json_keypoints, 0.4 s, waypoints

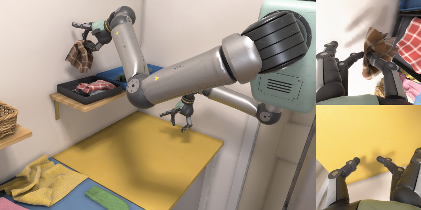R 488 -227 914, 21 -3 -98, 97 -13 21, 41, tips 0 -30 145, 23 103 129, 0 28 146, -23 103 129. L 808 71 1310, 84 0 -54, -54 3 -84, 1, tips 0 3 143, 23 -78 145, 0 -16 145, -23 -85 143. Base. Camera -24 854 1549, 47 -79 -41, -84 -54 8
{"right": {"points": [463.5, -223.5, 1030.9, 458.9, -223.4, 907.2, 517.7, -231.0, 919.9], "thumb": [0.0, -30.2, 144.6], "index": [23.0, 102.8, 129.0], "middle": [0.0, 28.1, 146.3], "ring": [-23.0, 102.6, 129.2]}, "left": {"points": [707.2, 70.3, 1375.4, 802.2, 70.8, 1301.4, 813.8, 70.2, 1319.3], "thumb": [0.0, 3.5, 143.1], "index": [23.0, -77.6, 145.1], "middle": [0.0, -15.6, 145.2], "ring": [-23.0, -84.5, 142.8]}, "base": [0.0, 0.0, 0.000]}

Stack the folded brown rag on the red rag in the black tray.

{"right": {"points": [463.2, -223.6, 1031.1, 458.5, -223.4, 907.4, 517.4, -231.1, 920.1], "thumb": [0.0, -30.7, 144.4], "index": [23.0, 102.1, 129.5], "middle": [0.0, 28.7, 146.1], "ring": [-23.0, 101.8, 129.7]}, "left": {"points": [706.4, 70.3, 1344.7, 799.5, 70.7, 1268.3, 810.9, 70.1, 1284.9], "thumb": [0.0, -13.2, 133.0], "index": [23.0, -78.1, 145.3], "middle": [0.0, 12.5, 130.6], "ring": [-23.0, -88.6, 140.0]}, "base": [0.1, 0.1, 0.000]}
